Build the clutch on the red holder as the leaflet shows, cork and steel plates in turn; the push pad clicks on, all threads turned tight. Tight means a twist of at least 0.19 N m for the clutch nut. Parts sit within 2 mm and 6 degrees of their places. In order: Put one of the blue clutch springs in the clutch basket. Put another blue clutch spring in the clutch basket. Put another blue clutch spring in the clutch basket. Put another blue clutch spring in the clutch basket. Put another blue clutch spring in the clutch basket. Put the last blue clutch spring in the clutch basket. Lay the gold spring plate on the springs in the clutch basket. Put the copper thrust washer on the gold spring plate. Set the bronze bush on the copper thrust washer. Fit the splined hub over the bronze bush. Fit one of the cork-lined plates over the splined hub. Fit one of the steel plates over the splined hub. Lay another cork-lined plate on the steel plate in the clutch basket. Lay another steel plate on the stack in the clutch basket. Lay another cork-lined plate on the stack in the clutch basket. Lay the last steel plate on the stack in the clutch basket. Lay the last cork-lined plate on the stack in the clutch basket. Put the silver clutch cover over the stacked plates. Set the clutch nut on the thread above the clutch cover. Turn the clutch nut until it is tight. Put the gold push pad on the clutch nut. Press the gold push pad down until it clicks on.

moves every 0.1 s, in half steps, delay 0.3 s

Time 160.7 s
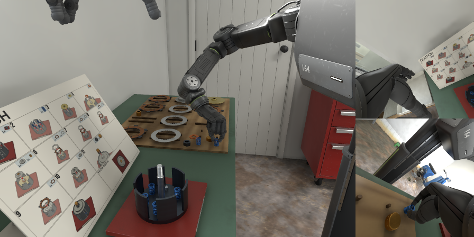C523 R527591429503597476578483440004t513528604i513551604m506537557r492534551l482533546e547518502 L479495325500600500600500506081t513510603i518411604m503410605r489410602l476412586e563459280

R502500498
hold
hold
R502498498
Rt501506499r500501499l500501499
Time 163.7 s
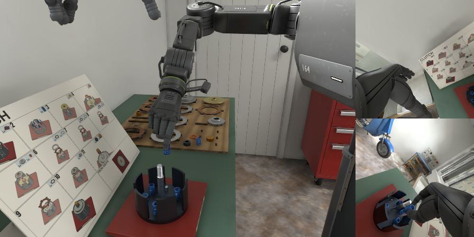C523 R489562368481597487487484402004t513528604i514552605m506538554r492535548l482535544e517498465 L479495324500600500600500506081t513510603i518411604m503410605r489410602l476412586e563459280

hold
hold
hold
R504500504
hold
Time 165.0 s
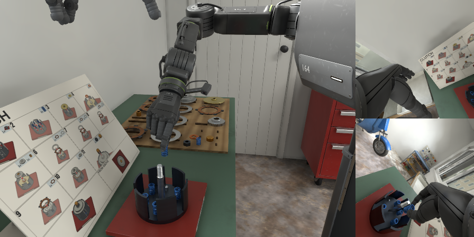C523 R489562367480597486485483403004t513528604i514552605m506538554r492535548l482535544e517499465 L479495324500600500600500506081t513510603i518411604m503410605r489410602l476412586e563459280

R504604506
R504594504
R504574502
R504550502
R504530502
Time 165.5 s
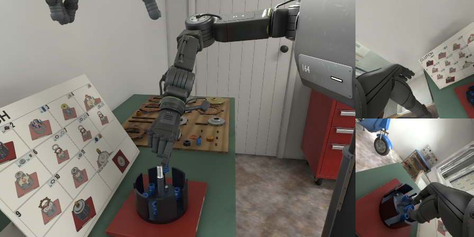C523 R488576369481597486485483403004t513528604i514552605m506538554r492535548l482535544e517509464 L479495324500600500600500506081t513510603i518411604m503410605r489410602l476412586e563459280

R502514502
hold
hold
hold
Rt501505499i500495499
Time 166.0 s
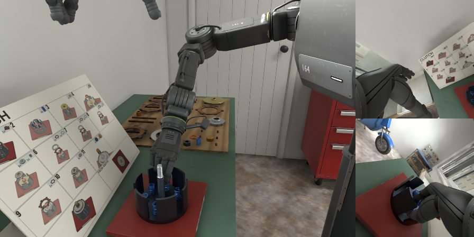C523 R489586369481597486485483403004t513528604i514552605m506538554r492535548l482535544e518516463 L479495324500600500600500506081t513510603i518411604m503410605r489410602l476412586e563459280

Rt500502500i500498500
Rt500499500i500501500
Rt500499500
Rt500498500i500502500
hold
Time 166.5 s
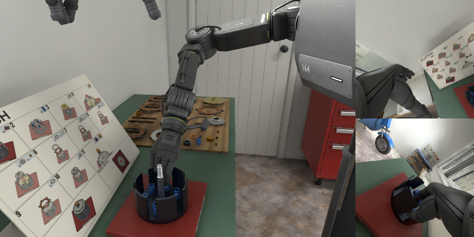C523 R489587369480597486485483403004t514528604i513552605m506538554r492535548l482535544e518517463 L479495324500600500600500506081t513510603i518411604m503410605r489410602l476412586e563459280

Ri500501500
Rt500497500m500499503r500500502l500499502
Rm500500505r500499503l500498503
Rt499498500m500500505l500499502
Rm500500502r500498503l501498503
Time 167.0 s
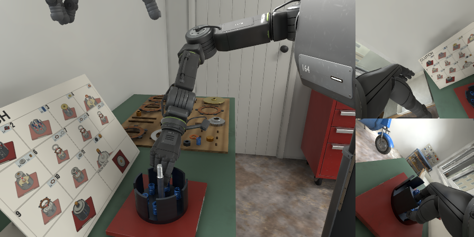C523 R489587369480597486485483403008t513526605i513555605m506538554r492535548l482535544e518517463 L479495324500600500600500506081t513510603i518411604m503410605r489410602l476412586e563459280

Ri499501500m499500502r500498503
Rl501499502
Rm500500502r500500502
hold
R502496500m500500501l500501501
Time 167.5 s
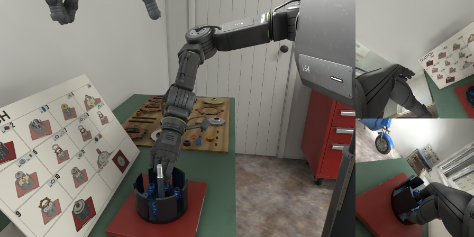C523 R489587369480597486485483403010t513524605i513555605m506537559r492533552l482532548e518517463 L479495324500600500600500506081t513510603i518411604m503410605r489410602l476412586e563459280

R502484500m500500501r500501501
R504464500
R504428502l500500501e495444508
R504398504500498500500m500500501e495416512
R509382517502492502500e499392518 Le496500502
R516388535506482502500t500498500i500502500e508388526
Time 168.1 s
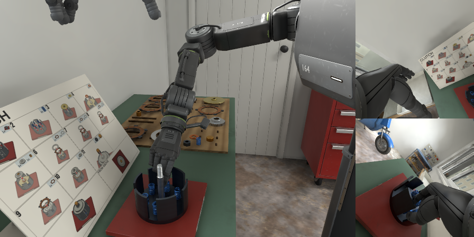C523 R489585368480597486485483403010t513523605i512556605m505537562r492533555l482533549e518515463 L479495324500600500600500506081t513510603i518411604m503410605r489410602l476412586e563459280

R528420570512468505500e523406553
R540454602516456507500t500498500i500501500e537444576
R550488627519444511500e550488597
R557512641521438513500
R561530644521434515500
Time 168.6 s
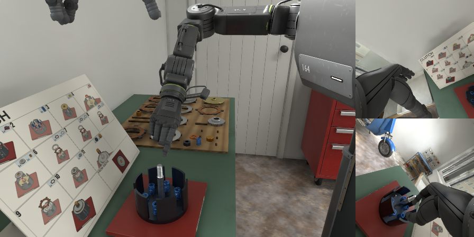C523 R490566373480597487492486401012t512522605i512557605m505537562r492534555l482532550e518498468 L479495324500600500600500506081t513510603i518411604m503410605r489410602l476412586e563459280

R561542644519434517500
R559552645517434517500
R559558643515436519500e577532581
R557564637513440519500
R552564627511444519500
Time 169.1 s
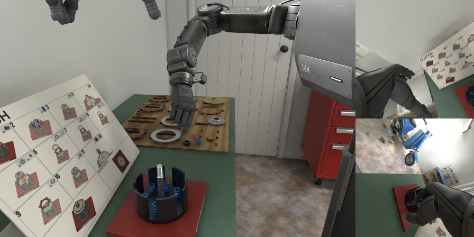C523 R499567399475596492531500405014t512521605i513557605m505537563r492534555l482532550e530499487 L479495325500600500600500506081t513510603i518411604m503410605r489410602l476412586e563459280

R543554604509454515500
R533540576507466512500
R521524547
hold
hold
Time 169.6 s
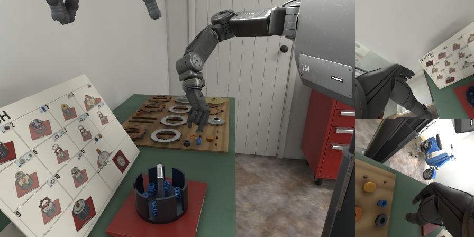C523 R509578424466593487564513424014t512521605i513557605m505537563r492534555l482532550e545505502 L479495325500600500600500506081t513510603i518411604m503410605r489410602l476412586e563459280

R502502502502498500500
hold
R502500500
hold
R504506504
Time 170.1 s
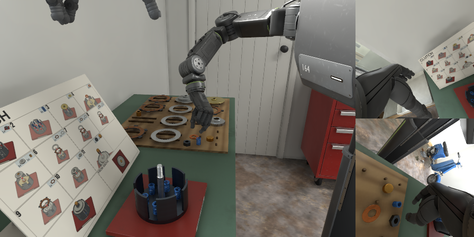C523 R511581430464592486570516430014t512521605i513557605m505537563r492534555l482532550e549506504 L479495325500600500600500506081t513510603i518411604m503410605r489410602l476412586e563459280

R508514505500496500500
R511530509500494500500
R513540511500492500500
R511544509
R508540507
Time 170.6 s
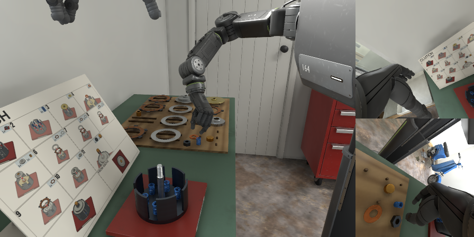C523 R512582430465593486570516431014t512521605i513557605m505537563r492534555l482532550e548506504 L479495325500600500600500506081t513510603i518411604m503410605r489410602l476412586e563459280

R506530504
R504522502
hold
hold
hold
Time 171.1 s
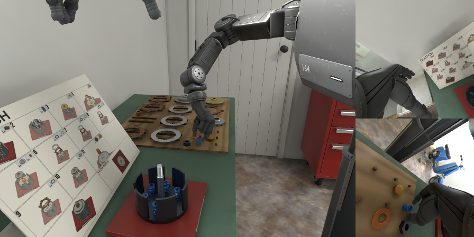C523 R513590432465593485573516433014t512521605i513557605m505537563r492534555l482532550e548509504 L479495325500600500600500506081t513510603i518411604m503410605r489410602l476412586e563459280

Rt500504500i500497500
Rt500506500i500495500
Ri500495500
Rt500502500i500498500
Rt501506498i501494498m500500499r500500499l500501499
Rt501508498i501492498m500500497r500500497l501500498
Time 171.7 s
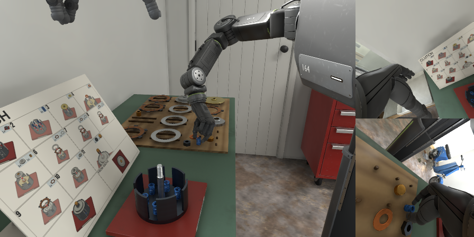C523 R513591432465593485573516433009t512524605i513555605m505537563r492534555l482532550e548510504 L479495325500600500600500506081t513510603i518411604m503410605r489410602l476412586e563459280

Rl501500498
Rm500500497l501500498
Rm500500497r500500498l500500498
Rr500500498l500500498
Rm500500497r500500498l500500498
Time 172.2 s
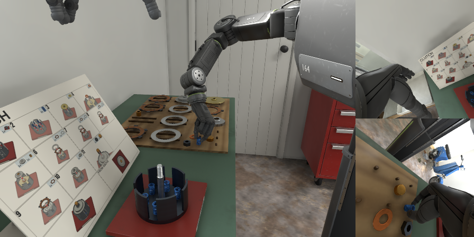C523 R513591432465593485573516433004t513528604i513552605m506537560r492534553l483533548e548510504 L479495325500600500600500506081t513510603i518411604m503410605r489410602l476412586e563459280

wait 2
Rm500500498r499501499l500501499
hold
R500498498
hold
Rr500501499l500501499
hold
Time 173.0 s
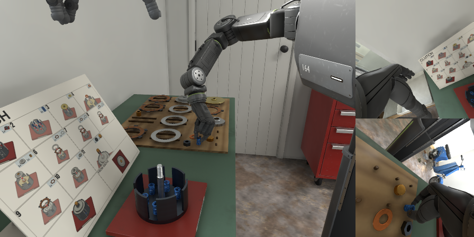C523 R513591432465593485573516433004t513528604i513551605m506537555r492534550l482533545e548510504 L479495325500600500600500506081t513510603i518411604m503410605r489410602l476412586e563459280

hold
R504492500
R504484498e498488500
R502464496
R499444488
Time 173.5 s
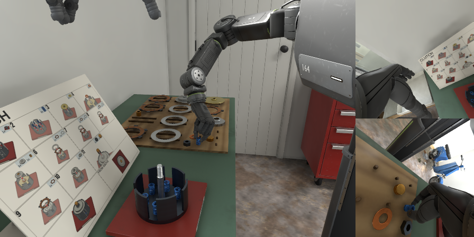C523 R513591432465593485573516433004t513528604i513552605m506537554r492535548l482535544e548510503 L479495325500600500600500506081t513510603i518411604m503410605r489410602l476412586e563459280

R494430464
R486422437500504500500
R478424405500506500500
R473430381500508500500e416470435
R470438366500510500500e407468416
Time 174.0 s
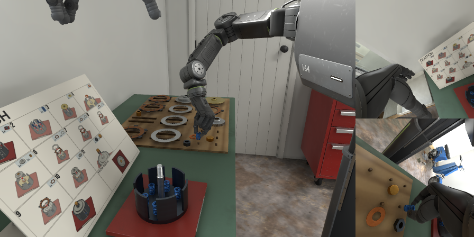C523 R513584430465593485572516433004t513528604i513552605m506537554r492535548l482535544e548507504 L479495325500600500600500506081t513510603i518411604m503410605r489410602l476412586e563459280

R467442358500510500500e404468400
R469448354500510500500e409470391
R469452352498510502500e417472385
R469458352498510502500e424474374
R467466350498512502500e434478372
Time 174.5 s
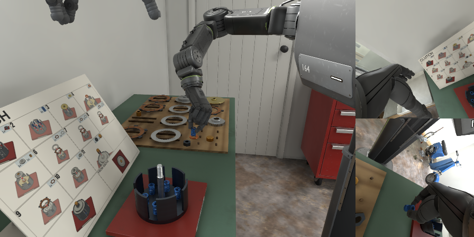C523 R507571408465593488569517430004t513528604i513552605m506537554r492535548l482535544e533501492 L479495325500600500600500506081t513510603i518411604m503410605r489410602l476412586e563459280

R466474348498512500500e441490361
R466480348498512500500e451498357
R467488352498510500500e463502362
R469492362498510502500
R475496389
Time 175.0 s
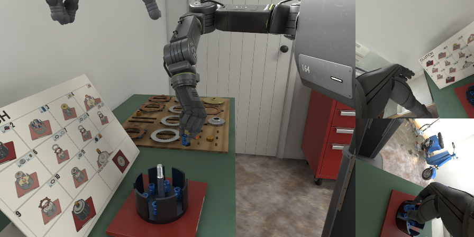C523 R501564383464593490564517425004t513528604i513552605m506537554r492535548l482535544e518496468 L479495324500600500600500506081t513510603i518411604m503410605r489410602l476412586e563459280

R483496419498506502500
R491498454
hold
hold
hold
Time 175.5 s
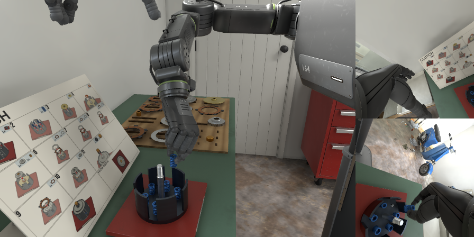C523 R494562354464593493559517421004t513528604i513552605m506537554r492535548l482535544e513497444 L479495324500600500600500506081t513510603i518411604m503410605r489410602l476412586e563459280

hold
hold
hold
hold
R502498504
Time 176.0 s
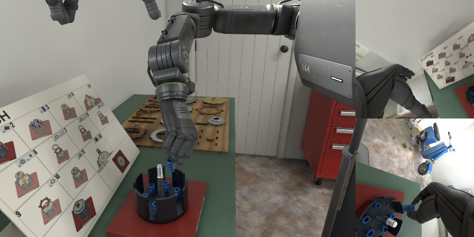C523 R493562352463593492558517421004t513528604i513552605m506537554r492535548l482535544e513497441 L479495324500600500600500506081t513510603i518411604m503410605r489410602l476412586e563459280

hold
R502498504
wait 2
R502508504
R502522504
R502548506
R502572504e500544492
R502594504e501552490
